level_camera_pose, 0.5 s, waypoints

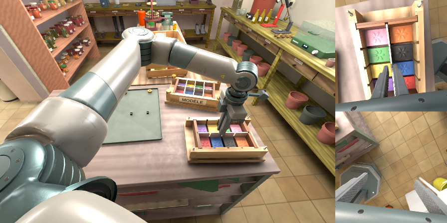R 524 393 16, 0 100 0, 83 0 -56, 128. L 225 495 386, 0 100 0, 4 0 -100, 13. Base. Head 34 45. Camera 1424, 0 71 71, 100 0 0
R631598254500600500583500444128 L556624347500600500504500400013 B500500500 E500500

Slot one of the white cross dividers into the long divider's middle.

L508616358500600500545500411020
